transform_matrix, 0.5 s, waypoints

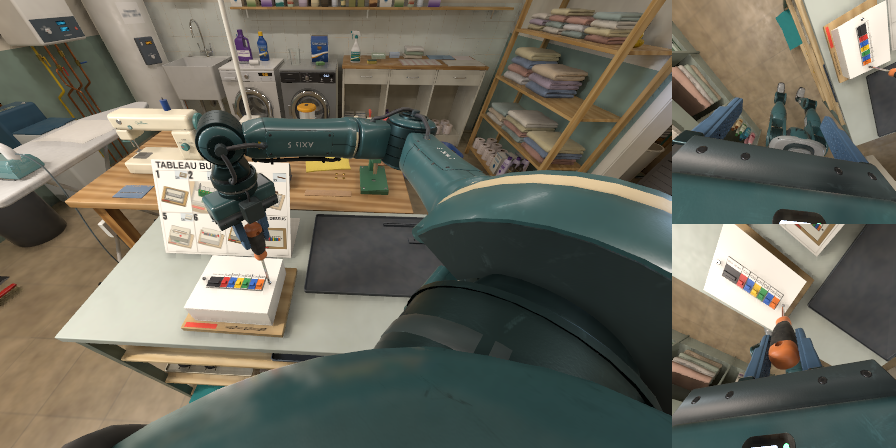R 435 -174 268, 0 1 -100, -3 -100 -1, 33. L 341 161 463, 0 1 -100, 0 -100 -1, 109. Base. Head -45 44. Camera 87 -58 625, 51 -51 -70, -71 -71 0
right matrix: 0.999 -0.034 0.002 0.435 -0.034 -0.999 0.006 -0.174 0.001 -0.006 -1.000 0.268; gripper: 0.033
left matrix: 1.000 0.002 -0.002 0.341 0.002 -1.000 0.005 0.161 -0.002 -0.005 -1.000 0.463; gripper: 0.109
base: 0.000 0.000 0.000
head: -0.787 0.772

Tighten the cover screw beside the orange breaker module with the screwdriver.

right matrix: 0.435 0.900 0.005 0.437 0.900 -0.435 0.007 -0.179 0.008 0.002 -1.000 0.269; gripper: 0.000
left matrix: 1.000 0.002 -0.002 0.341 0.002 -1.000 0.005 0.161 -0.002 -0.005 -1.000 0.462
